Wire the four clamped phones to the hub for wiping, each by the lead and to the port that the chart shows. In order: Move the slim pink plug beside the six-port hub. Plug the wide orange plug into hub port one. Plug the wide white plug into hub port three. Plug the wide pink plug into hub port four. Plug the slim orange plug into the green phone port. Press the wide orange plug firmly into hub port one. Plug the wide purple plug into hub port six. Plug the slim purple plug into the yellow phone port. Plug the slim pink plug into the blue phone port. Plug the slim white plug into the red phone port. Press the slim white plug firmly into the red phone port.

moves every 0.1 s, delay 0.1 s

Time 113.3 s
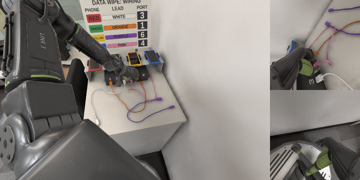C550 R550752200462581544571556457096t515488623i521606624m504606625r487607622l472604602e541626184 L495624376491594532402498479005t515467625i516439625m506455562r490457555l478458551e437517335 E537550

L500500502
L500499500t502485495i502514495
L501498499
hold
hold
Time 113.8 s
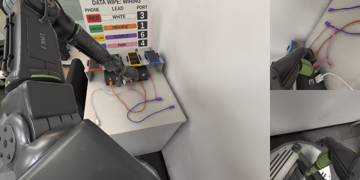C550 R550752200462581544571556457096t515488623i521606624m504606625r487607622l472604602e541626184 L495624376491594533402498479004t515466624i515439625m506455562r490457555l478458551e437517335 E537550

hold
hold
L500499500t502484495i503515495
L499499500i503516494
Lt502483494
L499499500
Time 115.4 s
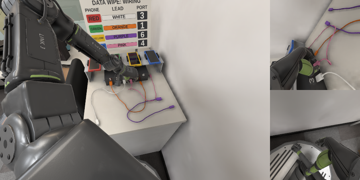C550 R550752200462581544571556457096t515488623i521606624m504606625r487607622l472604602e540626184 L494624377491594532402498480003t516465624i516439625m506455562r490457555l478458551e436518335 E537550

hold
L499500505
L499500505
hold
hold
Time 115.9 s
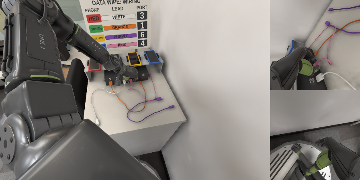C550 R550752200462581544571556457096t515488623i521606624m504606625r487607622l472604602e540626184 L494624377491594532402498480003t516465624i516439625m506455562r490457555l478458551e435518336 E537550

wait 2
L498500505
hold
L498500506
hold
L497500507
hold
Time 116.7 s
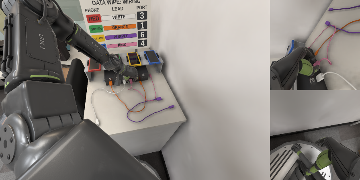C550 R550752200462581544571556457096t515488623i521606624m504606625r487607622l472604602e540626184 L494624377491594532402498480003t517465624i516439625m506455562r490457555l478458551e435518336 E537550

L497500507
L498500507t502467484
L497500508
hold
hold
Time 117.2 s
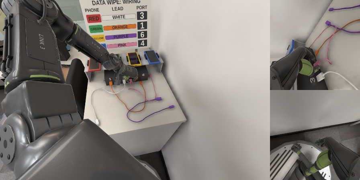C550 R550752200462581544571556457096t515488623i521606624m504606625r487607622l472604602e540626184 L494624378491594532402498480003t517465624i516439625m506455562r490457555l478458551e435518336 E537550

L497501509
hold
L497500509
L497500510
hold
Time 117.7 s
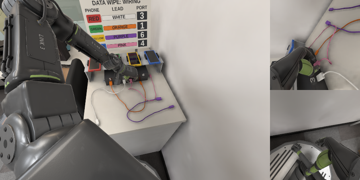C550 R550752201462581544571556457096t515488623i521606624m504606625r487607622l472604602e540626185 L493624378491595531402498480003t517465624i516439625m506455562r490457555l478458551e435518336 E537550

L496501510
L496501511
hold
L497501509t503466483
L497500509
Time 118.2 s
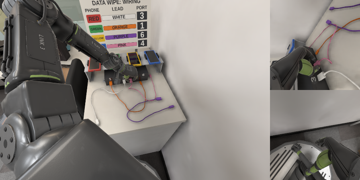C550 R550752201462581544571556457096t515488623i521606624m504606625r487607622l472604602e540626184 L493624379491594532402498480003t517465624i516439625m506455562r490457555l478458551e434519336 E537550

hold
L497500509
L496500510
hold
L496500511
